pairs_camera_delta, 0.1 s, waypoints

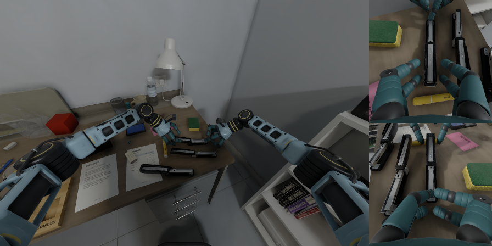R 119 88 669, -79 49 37, -6 -67 74, 0, tips 1 0 132, 19 13 105, -19 13 106, -19 -12 106. L -43 76 645, 58 58 57, 7 67 -74, 39, tips 19 28 131, 19 -28 131, -19 -27 132, -19 26 132. Base. Head 0 42. Camera 544, 0 -74 -67

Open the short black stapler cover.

R: position x=+1 y=+1 z=+0 rotation rx=-0.2 ry=+0.6 rz=+0.3 thumb thumb_x=-1 thumb_y=-3 thumb_z=+0 index index_x=+0 index_y=+0 index_z=+0 middle middle_x=+0 middle_y=+0 middle_z=+0 ring ring_x=+0 ring_y=+0 ring_z=+0 | L: position x=-1 y=-1 z=+0 rotation rx=+0.1 ry=+0.5 rz=-0.6 grip=-1 thumb thumb_x=+0 thumb_y=+0 thumb_z=+0 index index_x=+0 index_y=+0 index_z=+0 middle middle_x=+0 middle_y=-2 middle_z=-1 ring ring_x=+0 ring_y=+2 ring_z=-1 | base forward=+0 left=+0 turn_left=+0.0 | head pan=+0.1 tilt=+0.0
